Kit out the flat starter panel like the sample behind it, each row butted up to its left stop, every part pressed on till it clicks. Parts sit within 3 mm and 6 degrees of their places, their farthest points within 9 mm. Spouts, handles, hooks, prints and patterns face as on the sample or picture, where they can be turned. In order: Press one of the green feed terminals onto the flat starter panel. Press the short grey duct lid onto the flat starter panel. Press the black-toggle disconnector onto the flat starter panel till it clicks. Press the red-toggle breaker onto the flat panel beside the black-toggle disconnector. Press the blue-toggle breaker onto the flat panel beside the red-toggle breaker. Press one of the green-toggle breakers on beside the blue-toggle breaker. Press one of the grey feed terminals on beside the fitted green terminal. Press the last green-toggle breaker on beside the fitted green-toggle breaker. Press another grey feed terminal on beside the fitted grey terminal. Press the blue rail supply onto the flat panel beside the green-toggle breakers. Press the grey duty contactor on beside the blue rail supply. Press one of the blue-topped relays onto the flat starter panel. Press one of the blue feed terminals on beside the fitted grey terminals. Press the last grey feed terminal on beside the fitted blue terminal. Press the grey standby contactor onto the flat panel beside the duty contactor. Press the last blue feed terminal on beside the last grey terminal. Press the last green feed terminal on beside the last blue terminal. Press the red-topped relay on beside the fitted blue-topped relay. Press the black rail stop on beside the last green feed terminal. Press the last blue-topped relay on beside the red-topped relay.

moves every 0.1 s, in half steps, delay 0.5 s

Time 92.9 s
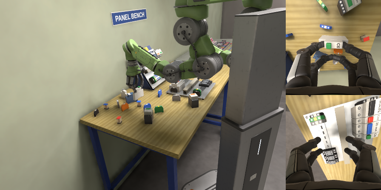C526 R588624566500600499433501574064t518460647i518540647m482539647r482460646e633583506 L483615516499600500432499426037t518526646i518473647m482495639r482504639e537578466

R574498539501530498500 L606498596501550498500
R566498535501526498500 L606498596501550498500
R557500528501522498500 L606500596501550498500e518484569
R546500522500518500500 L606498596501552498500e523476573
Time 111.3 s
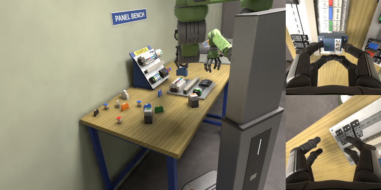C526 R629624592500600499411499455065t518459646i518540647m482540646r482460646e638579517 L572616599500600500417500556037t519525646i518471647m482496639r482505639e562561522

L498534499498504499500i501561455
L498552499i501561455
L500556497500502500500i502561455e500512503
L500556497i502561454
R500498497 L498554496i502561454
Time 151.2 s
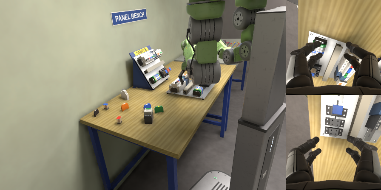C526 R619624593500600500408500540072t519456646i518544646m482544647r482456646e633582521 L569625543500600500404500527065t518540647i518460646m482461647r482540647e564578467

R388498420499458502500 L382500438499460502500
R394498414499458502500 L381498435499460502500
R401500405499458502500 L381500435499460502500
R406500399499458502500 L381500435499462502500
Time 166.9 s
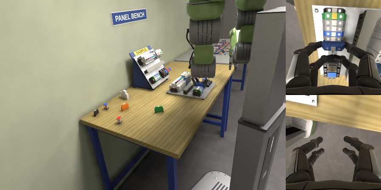C526 R668624592500600499540501592054t519465646i518535647m482535647r482465647e644583522 L596641559500600500417500555048t518532646i518467646m482496639r482505639e575579484

L499530494
L499530494
hold
L499526494500500500500
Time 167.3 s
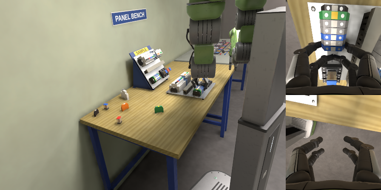C526 R668624592500600500540501592054t519465646i518535647m482535647r482465647e644583522 L596645559500600501417500555048t518531646i518467646m482496639r482505639e575582484

hold
Rt500497500i500503500m500503500r500497500 L500524493t500464485i500554475m500526482r500474482
Rt500491500i500508500m500509500r500491500 L500512493t500487497i500521496m500510495r500490495
Rt500487500i500514500m500514500r500486500 L499500494t500501500i500500501m500500501r500500501
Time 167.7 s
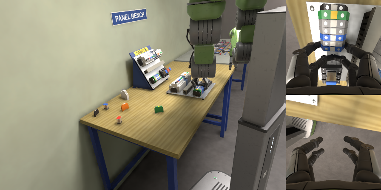C526 R668624592500600500540500592054t519465646i518535647m482535647r482465647e644583522 L596646559500600501417500555048t519530645i518466645m482496639r482505639e575582485

Rt500488500i500512500m500512500r500488500 L499500494i500499501m500499500r500501500
Rt500493500 L499500494t500501499i500499500m500499499r500501499
Lt500501500i500499500m500499499r500501499
L499496494t500505501i500495500m500492502r500508502
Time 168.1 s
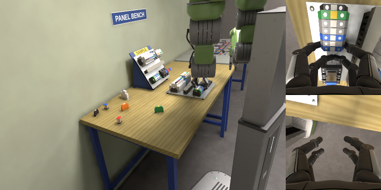C526 R668624592500600500540500592057t519463646i518536647m482536647r482464647e644583522 L596646559499600500417499555049t519530645i518465645m482496639r482505639e575582485

R495496496 L501486496t500512501i500489500m500477505r500523505
R487498498501496498500 L500470497t500511502i500492501m500472506r500527506
R468500499501490498500 L498440496t500505501i500497500m500477504r500522504
R444500498500482500500 L490414493500496500500t500498500i500502500m500486502r500513502
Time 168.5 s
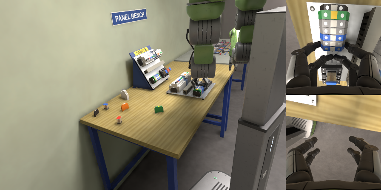C526 R668624592500600499540501592082t519450647i518549647m482549647r482451647e644583522 L596646559500600500417500555054t519533644i518463646m482493640r482508640e575582484

R412498496500472500500 L475408483500492500500t500496500i500504500
R388498495500464500500 L453422472500486500500i500504500r500503500
R371498495500458500500 L429452458497480500500i500504500m500498500r500502500e470496467
R362498496499456502500 L407478447497472500500
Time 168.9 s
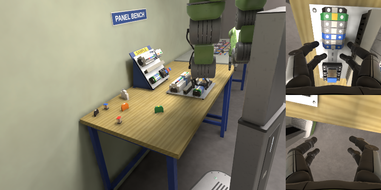C526 R666624592500600500539500592083t519450647i518549647m482550647r482450647e644583522 L596642558500600501417500555074t519544646i518454646m482470645r482530645e575581483

R359498491500454503500 L392496438497466500500
R359500483500454503500e471496495 L382498433500464500500e474508465
R362500470502454501500 L378500430500462500500e460512434
R363500461502454501500 L378500430500462500500
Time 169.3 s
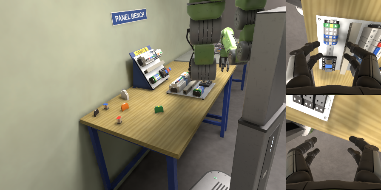C526 R647624592501600500519500598083t519450647i518549647m482550647r482450647e639584519 L590626555500600501413499549067t519541646i518458646m482461646r482539646e572576480

R366500448500454503500 L376500428499462502500
R370500439499454502500 L378500430499462502500
R375498430499454502500 L376500431499462502500
R381498422499454502500 L376500431499462502500
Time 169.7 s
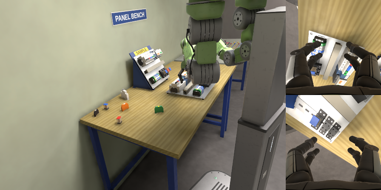C526 R619624591501600500486500599083t519450647i518549647m482550647r482450647e633584518 L567624543500600500404500528065t519541647i518460646m482460646r482540646e564578469

R388500412499454502500 L375500433499462502500
R394500404499454502500 L378500432499460502500
R399500398499454502500 L378498432499460502500
R402498395499454502500e475496483 L381500429499462502500e474510495
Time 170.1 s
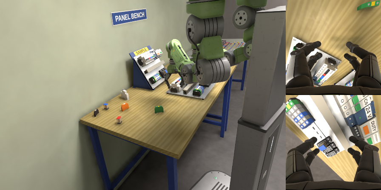C526 R592624580502600500455501589083t519450647i518549647m482550647r482450647e628584516 L542624529500600501400500502065t519541647i518460646m482460646r482540646e557580456

R402498395498454503500e468494486 L385500420499462502500e473510492
R403500396498454503500e457496490 L392500410499462502500
R402500395499454502500e450496490 L402500401499462502500
R402504395499454502500e442494486 L411500392499462502500
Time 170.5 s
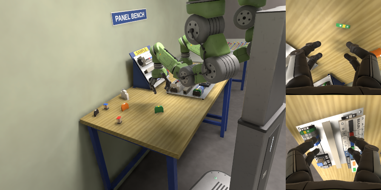C526 R569624563502600500429501570083t519450647i518549647m482550647r482450647e622584513 L517624516500600501403501475065t519541647i518460646m482460646r482540646e553580450

R402514395499454502500 L417498384499462502500
R405528397499454502500 L423498383499462502500
R408540403498456503500 L431498390499464502500
R414550412498460503500 L439500398499468502500
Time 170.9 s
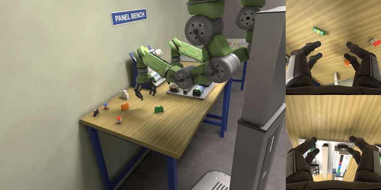C526 R548625541501600500410501544083t519450647i518549647m482550647r482450647e616583510 L494624500501600501413501450065t519541647i518460646m482460646r482540646e548581448

R432550428498468503500 L452500418499474502500
R450542447499476504500 L466498439499480502500
R472526471499486504500 L481498465499488502500
R488514486499492502500 L493498482
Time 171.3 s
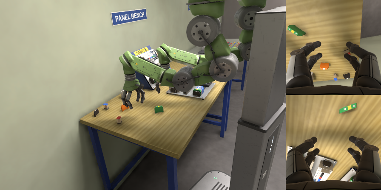C526 R528629520502600501401502512083t519450647i518549647m482550647r482450647e603583506 L477624478501600501429501429065t519541647i518460646m482460646r482540646e544581444

L501496496499498502500
L503496500
hold
hold
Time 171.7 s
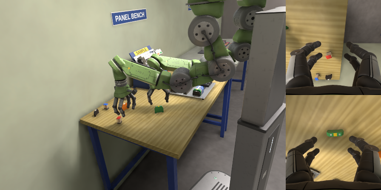C526 R514638507501600501400501491083t519450647i518550647m482550647r482450647e591584502 L467625462500600501442501418065t519541647i518460646m482460646r482540646e540580441

hold
hold
hold
R505500504 L506498502
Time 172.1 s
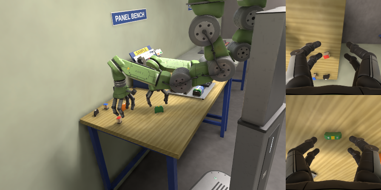C526 R514639506501600500401501489083t519450647i518549647m482550647r482450647e590584501 L467624461500600501444501417065t519541647i518460646m482460646r482540646e539580441

hold
hold
R503498500
hold
R503504500t500505500i500498500m500497500r500503500
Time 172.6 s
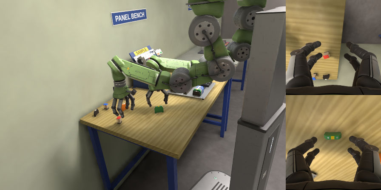C526 R513640506501600500401501489083t519450647i518550647m482550647r482450647e590585501 L466624461500600501444501417065t519541647i518460646m482460646r482540646e539580441

R503530500t500510500i500492500m500492500r500508500
R506554499500500503500t500513500i500488500m500488500r500512500
R504550501t500508500i500488500m500488500r500512500
R503530500t500507500i500488500m500488500r500512500
Rt500510500i500488500m500488500r500512500
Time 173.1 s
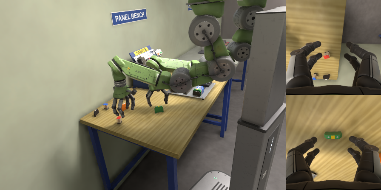C526 R514640506501600500401501489083t519450647i518549647m482550647r482450647e590585502 L467624461500600501444501417065t519541647i518460646m482460646r482540646e539580441

R503502500t500512500i500488500m500488500r500512500
Rt500508498i500488497m500490497r500511497
Rt500525491i500462485m500468486r500532486
Rt500540481i500443466m500453470r500547470
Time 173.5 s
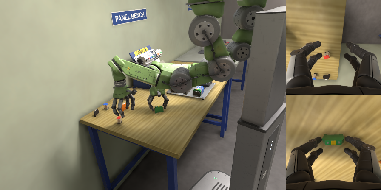C526 R514649506500600500401500489059t519463647i518537647m482537647r482463647e591588501 L467624461500600501444501417065t519541647i518460646m482460646r482540646e539580441

R503496500t500545476i500440460m500457469r500542469
R503478500t500549474i500437457m500468477r500532477
R503454500t500548475m500469479r500531479e497478500 Le499502502
R503420500
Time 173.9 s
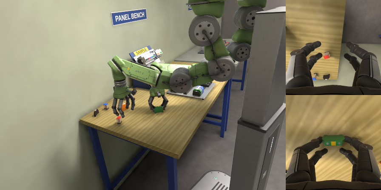C526 R514649506500600500401500489051t519467647i518534647m482523645r482478645e591589501 L467624461500600501444501417065t519541647i518460646m482460646r482540646e539580441

R504400498i500437458m500468477r500532477
R503408500
R503434500
R503466500
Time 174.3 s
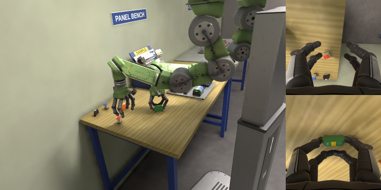C526 R514647506499600500401500489048t519469646i518533646m482505637r482495637e591588501 L467624462500600501444501417065t519541647i518460646m482460646r482540646e539580441

Rm500468475r500532475
hold
hold
B500500499
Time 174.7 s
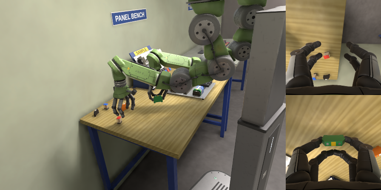C526 R514629506499600500401499489048t519469646i518533646m482505639r482495639e590582501 L467624461500600501444501417065t519541647i518460646m482460646r482540646e539581441

B501501492
B503502480
B506503464
B508504450
B510505438
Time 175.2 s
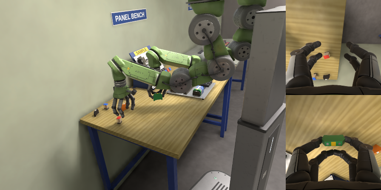C526 R514627506500600500401500489048t519469646i518533646m482505639r482495639e590579501 L467624461500600501444501417065t519541647i518460646m482460646r482540646e539581441

B511506430
B511506425
B511506423
B511506425
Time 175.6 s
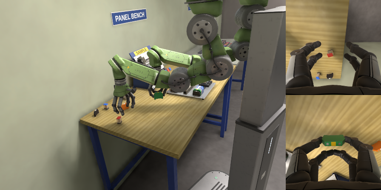C526 R516627511500600501400500494048t519469646i518533646m482505639r482495639e591579503 L466624469500600501439501420065t519541647i518460646m482460646r482540646e538581445

B511506430
B510506438
B508505449
B506503463
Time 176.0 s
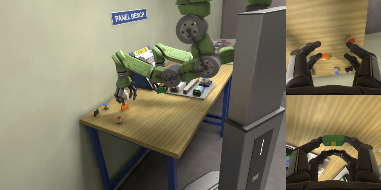C526 R524627531500600500401500513048t519469646i518533646m482505639r482495639e597579508 L468625499500600501425501434065t519541647i518460646m482460646r482540646e533581461

B503501478
hold
hold
hold
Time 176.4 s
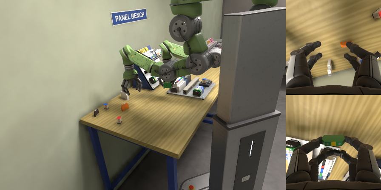C526 R537627549500600500406500533048t519469646i518533646m482505639r482495639e604579512 L476624529500600501413500450065t519541647i518460646m482460646r482540646e532581479

hold
hold
hold
hold
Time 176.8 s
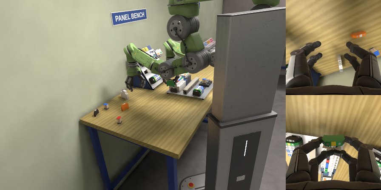C526 R543627555500600500408500540048t519469646i518533646m482505639r482495639e607580513 L480625540500600501410500457065t519541647i518460646m482460646r482540646e533581485

hold
hold
hold
R506498499 L501498496500498500500t500498500i500502500m500502500r500498500
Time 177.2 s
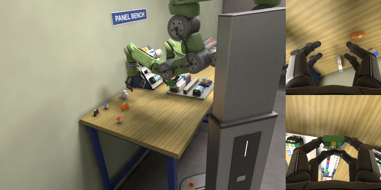C526 R543627554500600501408500540048t519469646i518533646m482505639r482495639e607579513 L480624539500600501410501456065t519541647i518460646m482460646r482540646e533581485

R510498500 L497498490500496500500t500499500
R526498502500502500500 L489498474500490500500t500488498i500518497m500518497r500482497
R543498503500504500500 L480498454500482500500t500498500i500502500m500502500r500498500
R569500505500508500500 L465498428500470500500t500491499i500512499m500512499r500489499
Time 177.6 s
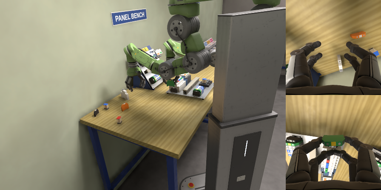C526 R543627554500600500408500540048t519469646i518533646m482505639r482495639e607579513 L480624539500600501410501456065t519541647i518460646m482460646r482540646e533581485

R590498508500510500500 L453498406500460500500t500503501i500494501m500494501r500506501
R609500512500510500500 L444502392499454502500i500495501m500495501r500505501
R620500514498512499500 L440508384499450502500
R625500514498512499500 L438520380499450502500
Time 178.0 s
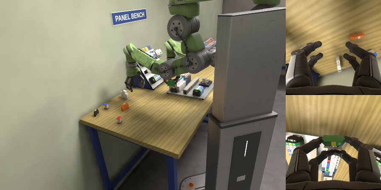C526 R545627555500600501408500540048t519469646i518533646m482505639r482495639e608580512 L479624537500600501412501453056t519537646i518465646m482465646r482535646e533580484

R625500514500512497500 L436534379497450500500
R613500513500512497500 L439546386497452500500
R600502511500510497500e543496473 L446552396499456502500
R577510508500508497500e534496475 L457548417499464502500
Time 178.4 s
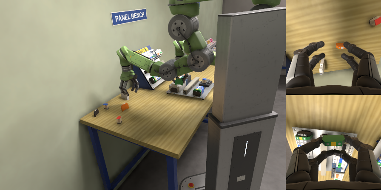C526 R562627556499600501411499546048t519469646i518533646m482505639r482495639e620583508 L469625520501600501426501432052t519535646i518467646m482467646r482533646e533580479

R556520505 L469540439499474502500
R532524504 L482524464498486503500
R516524502500502500500 L493512482498492503500
hold
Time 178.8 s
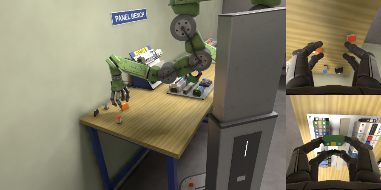C526 R586627559499600500415499553048t519469646i518533646m482505639r482495639e634585502 L456631496501600501454501411056t519536647i518464647m482464647r482536647e528583475

L501498498
hold
R502500497 L501498498
hold
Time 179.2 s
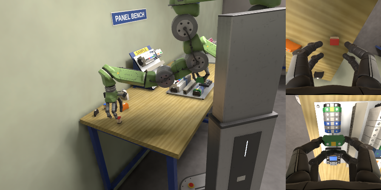C526 R598630560500600500417500556048t519469646i518533646m482505639r482495639e639586498 L449639483501600501472501404056t519536647i518464647m482464647r482536647e524586472

hold
hold
R503520500i501437458
R503542500500498500500i501437458
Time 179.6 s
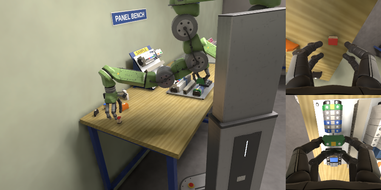C526 R598632561500600500418500557048t519469646i518533646m482505639r482495639e639587498 L448640482500600500474500403056t519536647i518464647m482464647r482536647e525586472

R504556498i501437458
R502552497i501437458
R501540496i501437458
R499524494i501437458
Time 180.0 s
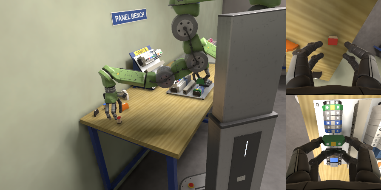C526 R598632561500600500418500557048t519469646i518533646m482505639r482495639e639587498 L448640482500600500474500403056t519536647i518464647m482464647r482536647e525586472

R501518496i501437458
R502520497i501437458
R502522497i501437457
R504528498i501437457
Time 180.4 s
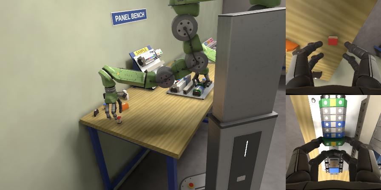C526 R598643561500600500417500556048t519469646i518533646m482505639r482495639e640592497 L448640482500600500474500403056t519536647i518464647m482464647r482536647e525586472

R504528498i500438459
hold
hold
hold
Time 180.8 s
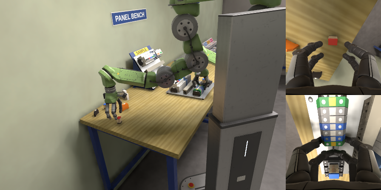C526 R598646560499600500417499556048t519468645i518532646m482505639r482495639e640593496 L448640482500600500474500403056t519536647i518464647m482464647r482536647e525586472

R506510495t500539485i500449475m500474482r500526482 L502522504500502500500t500497500i500503500m500503500r500497500
R506500495t500514497i500480496m500490495r500510495 L501542506t500492500i500508500m500509500r500491500
R504500495t500499500i500499500m500500501r500500501 L502542504498502499500t500488500i500512500m500512500r500488500
R502500497t500498500i500499500m500501500r500499500 L502522501t500488500i500512500m500512500r500488500
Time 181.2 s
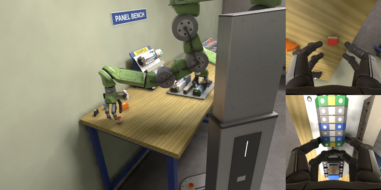C526 R598646561499600500417499556048t519467645i518531645m482505639r482495639e640594497 L448640482500600500474500403056t519536647i518464647m482464647r482536647e525586472

Rt500498500i500500499 L502510497t500488500i500512500m500513500r500488500
Rt500498500i500501500m500501499r500499499 Lt500488500i500512500m500513500r500488500
R505496496t500495500i500504500m500508501r500492501 Lt500495499i500507498m500507498r500493498
R504488498t500491501i500509501m500522505r500478505 L503498500t500480490i500531485m500527486r500473486
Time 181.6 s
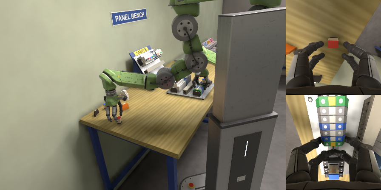C526 R598646560499600500417500556050t519467645i518533646m482505640r482495640e640594497 L448646483500600500473500404046t519531647i518469647m482469647r482531647e525588472

R503468500t500494501i500509501m500527506r500473506 Lt500466478i500549465m500542468r500458468
R503450500t500498501i500505500m500523504r500477504 L503496500t499460472i500554456m500542463r500458463
R506434502500502500500t500502501i500499500m500514502r500486502 L503486500i500554455m500538467r500462467
R511428506500504500500t500503501i500497500 L504470501t500459472i500556453m500539466r500460467
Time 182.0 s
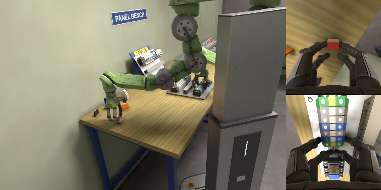C526 R598646560500600500417500556056t519463645i518535646m482508640r482492640e640594496 L448648482500600500473500404024t519519648i518479648m482485647r482516647e524589472

R519432512500508500500t500503500i500497500 L508440509502504501500
R529442517498512499500m500502500r500498500 L515412519500508500500
R544462528498516499500 L526398542500514500500
R554478538500522500500 L539404565500520500500
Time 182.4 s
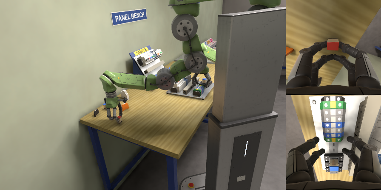C526 R598639560500600500417500556071t519457646i518543646m482535646r482465646e640592496 L448648483500600500473500404020t518517645i518480646m482496640r482505640e524589472

R563492546500526500500e505488516 L553432588500526500500e510476510
R572498550500530500500 L564462604500532497500e525488519
R580500551501532498500 L568484615501534498500
R582500547501532498500 L572494617501536498500
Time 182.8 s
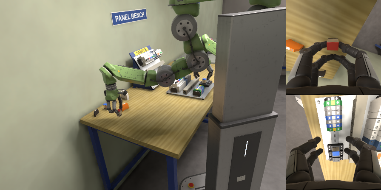C526 R602626563500600500421500561064t519460646i518540646m482539646r482461646e639585499 L450634486500600500469500405020t519516645i518480646m482496640r482504641e525585473

R589500535501532498500 L576500615501536498500
R593498523501534498500 L578500612501538498500
R598498514501534498500 L587500607501538498500
R597498508500532500500 L594498601501536498500
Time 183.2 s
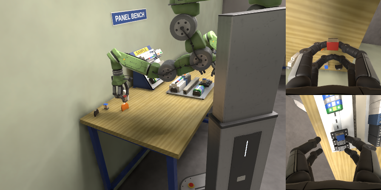C526 R616624573500600499434500575064t519460646i518540646m482540646r482460646e640582502 L461622504500600500452499412020t519516645i518480646m482496640r482504641e530580476

R598498504500532500500 L603498593501536498500
R597500498501534498500 L607498587501536498500
R598500497501534498500 L613500579501538498500e519512517
R595498494501532498500e520498503 L619500571501538498500e521514519
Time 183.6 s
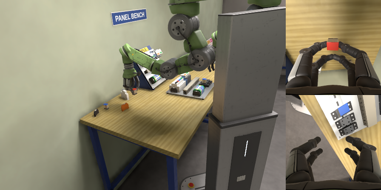C526 R634624580500600500454500589064t519460646i518540646m482540646r482460646e643582506 L476622528500600499431499428020t519516645i518480646m482496640r482504641e534579480

R589498495501530498500e520494507 L624500562501536498500e522508514
R582498495501528498500 L627496554501536498500e523498513
R569500495500524500500 L632500545501536498500e525500514
R556498495498518499500 L633500541501536498500e525498517
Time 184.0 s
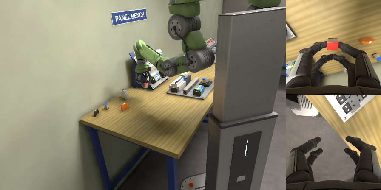C526 R654624581500600500476500597064t519460646i518540646m482540646r482460646e647583507 L497622546499600499415499447020t519516645i518480646m482496640r482504641e538578484

R541498496500514497500 L632500538501538498500e526498522
R528500496501510498500 L632500538500538497500e525492529
R514498498 L634500539500536497500
R506496499500502500500 L634500539502536497500
